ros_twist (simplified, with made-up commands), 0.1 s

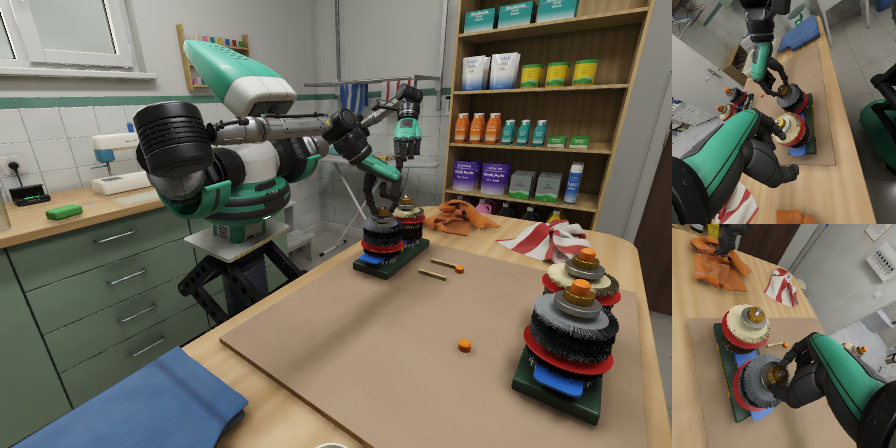R 465 -1 170, 0 0 -100, 84 54 0, 16, tips 14 25 124, 16 68 125, 6 44 64, -9 41 58, -21 40 52. L 431 220 229, 0 0 -100, -26 96 0, 28, tips 15 -17 124, 15 -76 125, 6 -44 74, -10 -41 66, -22 -39 60. Base. Camera 734 -709 413, -46 82 -35, 88 48 -3

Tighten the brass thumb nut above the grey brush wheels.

right_twist: {linear: {x: 0.000, y: 0.000, z: 0.000}, angular: {x: 0.04, y: 0.01, z: -2.09}}
right_gripper: {position: 0.001}
right_thumb: {thumb_x: 0.002, thumb_y: -0.012, thumb_z: 0.000}
right_index: {index_x: 0.000, index_y: 0.000, index_z: 0.000}
right_middle: {middle_x: 0.000, middle_y: 0.000, middle_z: 0.000}
right_ring: {ring_x: -0.009, ring_y: 0.016, ring_z: -0.013}
right_little: {little_x: 0.000, little_y: 0.000, little_z: 0.000}
left_twist: {linear: {x: 0.000, y: 0.000, z: 0.000}, angular: {x: 0.00, y: 0.00, z: 0.00}}
left_gripper: {position: 0.028}
left_thumb: {thumb_x: 0.000, thumb_y: 0.000, thumb_z: 0.000}
left_index: {index_x: 0.000, index_y: 0.000, index_z: 0.000}
left_middle: {middle_x: 0.000, middle_y: 0.000, middle_z: 0.000}
left_ring: {ring_x: 0.000, ring_y: 0.000, ring_z: 0.000}
left_little: {little_x: 0.000, little_y: 0.000, little_z: 0.000}
cmd_vel: {linear: {x: 0.000, y: 0.000}, angular: {z: 0.00}}
